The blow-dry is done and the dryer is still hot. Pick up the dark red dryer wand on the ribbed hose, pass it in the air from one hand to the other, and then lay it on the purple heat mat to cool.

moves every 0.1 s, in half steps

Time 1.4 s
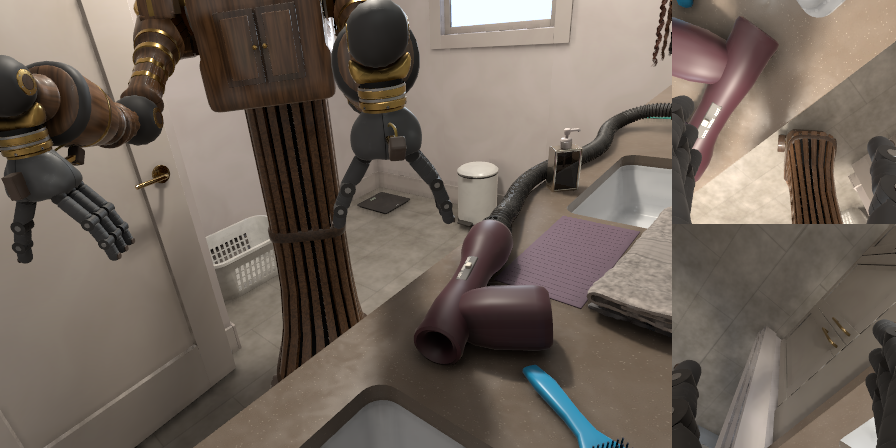C526 R394567394500600500600500499126t500425645i523574647m500574647r477574647e395537474 L513567392500600500400500501126t500576645i523426647m500426647r477426647e513537473

Rt500501500i500499500m500499500r500499500 Lt500499500i500501500m500501500r500501500
R506502501499500496500t500509500i500491500m500491500r500491500 L503498501500508500500t500491500i500509500m500509500r500509500
R514504503499498488500t500512500i500488500m500488500r500488500 L507500503497522499500t500488500i500512500m500512500r500512500
R522508507500498483500t500511500i500489500m500489500r500489500 L511500505494534499500t500489500i500511500m500511500r500511500
R527510508500496478500t500509499i500490499m500490499r500490499 L513500508494544499500t500491500i500511500m500511500r500511500
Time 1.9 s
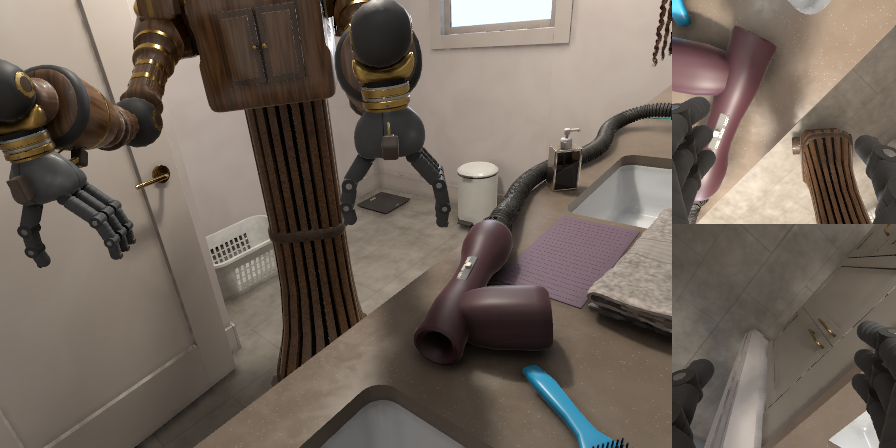C526 R398568394510600500600490500107t500436646i523561647m500561647r477561647e394538475 L514567393500600498402501520108t500564645i523438647m500438647r477438647e514539474

R533514509499496474500t500507499i500489499m500489499r500489499 L517500510494552499500t500493500i500511500m500511500r500511500
R536516510499496470500t500506500i500490500m500490500r500490500 L520502511493558497500t500494500i500504500m500504500r500504500
R538518510499496467500t500506500i500495500m500495500r500495500 L522502511494560495500t500494500i500504500m500504500r500504500
R538518510499496467500t500507500i500497500m500497500r500497500 L520500511494562495500t500498500i500500499m500500499r500500499
R539516512499498467500t500500501i500497500m500497500r500497500 L518502512494562495500t500496501i500506500m500506500r500506500
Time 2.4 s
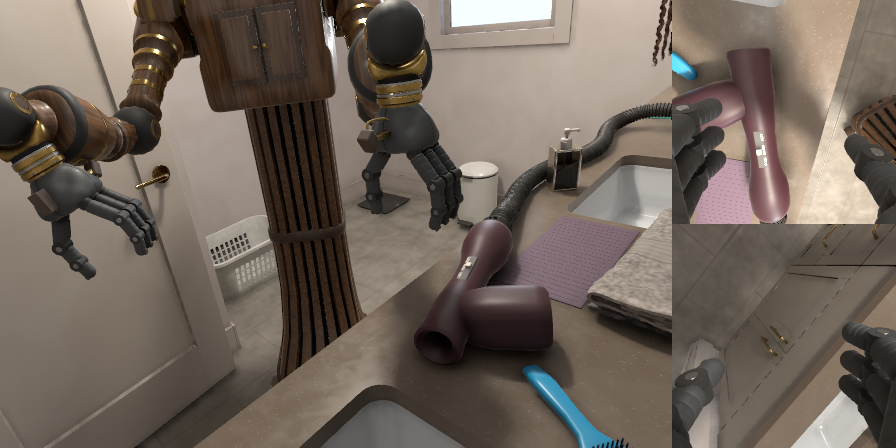C526 R409573397538593500593462504089t500444645i523551647m500551647r477551647e391543478 L519567396501600491428507569093t500557646i523446647m500446647r477446647e518545478

R539516512498498465500t500511501i500491500m500491500r500491500 L521502513493562493500t500500499i500502500m500502500r500502500
R541516514498498465500t500503499i500499500m500499500r500499500 L521502513493562493500t500497499
R540516516499498467500t500507499i500498500m500498500r500498500 L518500512493562493500t500488499i500506500m500506500r500506500
R539516515499498467500t500500499i500504500m500504500r500504500 L518500512494562492500t500498500i500499500m500499500r500499500
R539516515499500467500 L521500513493562490500t500493500i500503500m500503500r500503500
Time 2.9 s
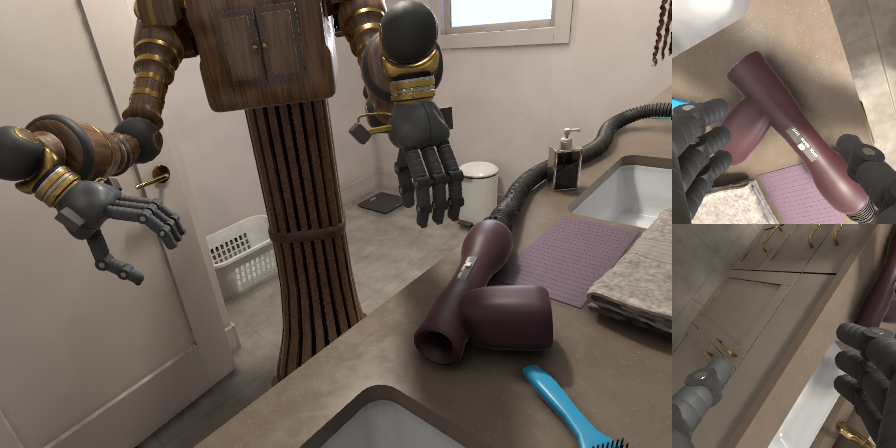C526 R421577401565576500576435506081t500449645i523548647m500548647r477548647e388549484 L525568399501599484479516596083t500551645i523450647m500450647r477450647e522550483

R540514516501500466500 L520502511493560490500t500503500i500497500m500497500r500497500
R540514519500500464500 L518502512493560490500
R538514517498502465500 L518500512493562490500
R538514517499502467500 L519500514492562488500
R541512518501502466500 L519500514493560486500
